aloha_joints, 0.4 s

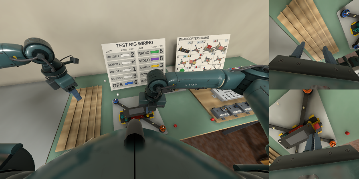R joints 81 31 -92 122 -100 88 -86, 336 -73 65, 0 0 -100, -6 -100 0, 5. L joints 118 67 -117 122 -82 84 16, 377 286 149, 1 0 -100, -58 -81 -1, 62. Torso joints 374. Base. Head 0 48. Camera 108 0 480, 67 0 -74, 0 -100 0
[2.066, 1.173, -2.042, 2.131, -1.430, 1.462, 0.282, 0.56, 1.410, 0.548, -1.604, 2.134, -1.752, 1.544, -1.496, 0.05, 0.374, 0.000, 0.000, 0.000, 0.001, 0.837]

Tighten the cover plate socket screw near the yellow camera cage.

[2.071, 1.173, -2.038, 2.130, -1.423, 1.469, 0.281, 0.56, 1.379, 0.546, -1.562, 2.134, -1.761, 1.582, -0.501, 0.00, 0.371, 0.000, 0.000, 0.000, 0.001, 0.836]
